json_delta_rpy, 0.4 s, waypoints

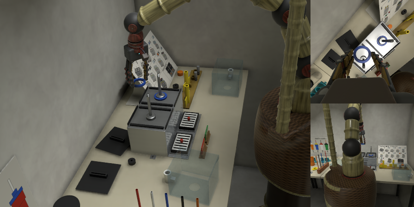R 548 455 329, 14 -1 -99, -7 -100 0, 62. Base. Camera -666 1104 1164, 70 -42 -58, -57 -82 -10

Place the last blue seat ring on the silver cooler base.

{"arm": {"position": {"x": -61.6, "y": 1.5, "z": 7.2}, "rotation": {"roll": -0.2, "pitch": 0.3, "yaw": 7.1}, "grip": 0.45}, "base": {"forward": 0.1, "left": 0.1, "turn_left": 0.0}}
